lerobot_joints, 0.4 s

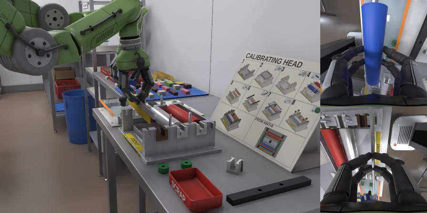R joints -28 -36 68 80 130 134 -21, 389 -33 144, 11 5 -99, -99 1 -11, 0, tips 19 -9 146, 18 5 145, -18 5 145, -18 -9 145. L joints 9 -21 85 36 119 146 -69, 436 265 141, -21 0 -98, 98 -1 -21, 36, tips 19 25 146, 18 -27 146, -18 -27 146, -18 26 145. Torso joints 844. Base. Camera 98 -925 381, 36 89 -27, 93 -38 0
{"right_j1.pos": -28.5, "right_j2.pos": -35.9, "right_j3.pos": 68.4, "right_j4.pos": 80.0, "right_j5.pos": 129.8, "right_j6.pos": 133.7, "right_j7.pos": -21.1, "right_grip.pos": 0, "right_thumb_x.pos": 18.6, "right_thumb_y.pos": -9.2, "right_thumb_z.pos": 145.7, "right_index_x.pos": 18.4, "right_index_y.pos": 5.1, "right_index_z.pos": 145.0, "right_middle_x.pos": -18.4, "right_middle_y.pos": 5.0, "right_middle_z.pos": 145.0, "right_ring_x.pos": -18.4, "right_ring_y.pos": -9.4, "right_ring_z.pos": 144.9, "left_j1.pos": 9.3, "left_j2.pos": -21.4, "left_j3.pos": 85.5, "left_j4.pos": 35.9, "left_j5.pos": 119.5, "left_j6.pos": 146.0, "left_j7.pos": -68.7, "left_grip.pos": 29, "left_thumb_x.pos": 18.9, "left_thumb_y.pos": 25.5, "left_thumb_z.pos": 145.8, "left_index_x.pos": 18.4, "left_index_y.pos": -26.8, "left_index_z.pos": 145.9, "left_middle_x.pos": -18.4, "left_middle_y.pos": -26.7, "left_middle_z.pos": 146.0, "left_ring_x.pos": -18.4, "left_ring_y.pos": 25.6, "left_ring_z.pos": 145.5, "t1.pos": 844.3, "forward.pos": 0.0, "left.pos": 0.0, "turn_left.pos": 0.0}

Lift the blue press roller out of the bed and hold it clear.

{"right_j1.pos": -32.8, "right_j2.pos": -34.5, "right_j3.pos": 62.4, "right_j4.pos": 83.5, "right_j5.pos": 132.9, "right_j6.pos": 126.8, "right_j7.pos": -12.7, "right_grip.pos": 0, "right_thumb_x.pos": 18.5, "right_thumb_y.pos": 16.6, "right_thumb_z.pos": 130.0, "right_index_x.pos": 18.4, "right_index_y.pos": -27.9, "right_index_z.pos": 122.0, "right_middle_x.pos": -18.4, "right_middle_y.pos": -27.2, "right_middle_z.pos": 122.9, "right_ring_x.pos": -18.4, "right_ring_y.pos": 25.4, "right_ring_z.pos": 121.2, "left_j1.pos": 11.9, "left_j2.pos": -20.4, "left_j3.pos": 85.5, "left_j4.pos": 34.8, "left_j5.pos": 119.0, "left_j6.pos": 145.2, "left_j7.pos": -71.0, "left_grip.pos": 17, "left_thumb_x.pos": 18.8, "left_thumb_y.pos": -10.1, "left_thumb_z.pos": 128.0, "left_index_x.pos": 18.4, "left_index_y.pos": 22.3, "left_index_z.pos": 117.0, "left_middle_x.pos": -18.4, "left_middle_y.pos": 22.3, "left_middle_z.pos": 117.0, "left_ring_x.pos": -18.4, "left_ring_y.pos": -21.0, "left_ring_z.pos": 117.7, "t1.pos": 844.5, "forward.pos": 0.0, "left.pos": 0.1, "turn_left.pos": 0.0}
